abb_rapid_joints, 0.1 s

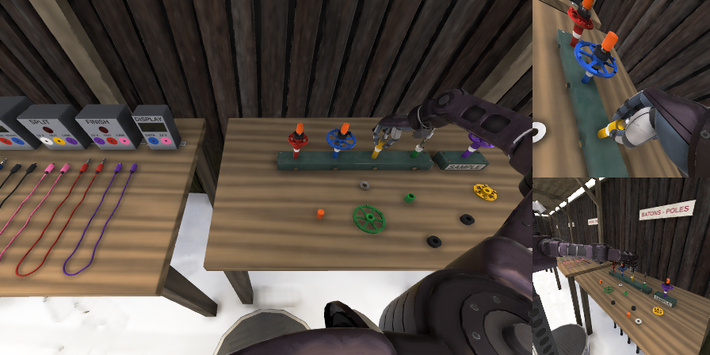R joints 84 81 -99 65 122 -47 -46, 472 -523 100, 0 0 -100, 96 29 0, 13, tips 12 25 104, 20 49 105, 6 53 104, -9 36 47, -18 35 43. Torso joints 692. Base. Camera 121 -28 557, 58 -20 -79, -33 -95 0
MoveAbsJ [83.9,80.7,-99.2,65.3,121.9,-46.5,-46.2], vmax, fine, tool0;
g_MoveTo 12.8;
Set_thumb [12.1,25.4,104.1];
Set_index [19.6,48.5,104.9];
Set_middle [5.7,53.0,104.1];
Set_ring [-8.6,36.3,47.0];
Set_little [-18.4,35.0,42.5];
Set_torso [692.4];
Set_base [0.0,0.0,0.0];

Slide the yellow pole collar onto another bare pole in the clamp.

MoveAbsJ [83.9,80.7,-99.3,65.2,121.9,-46.5,-46.3], vmax, fine, tool0;
g_MoveTo 0.5;
Set_thumb [13.6,40.6,99.2];
Set_index [18.1,41.0,102.1];
Set_middle [5.3,45.4,100.9];
Set_ring [-9.1,35.8,46.7];
Set_little [-17.8,34.2,43.0];
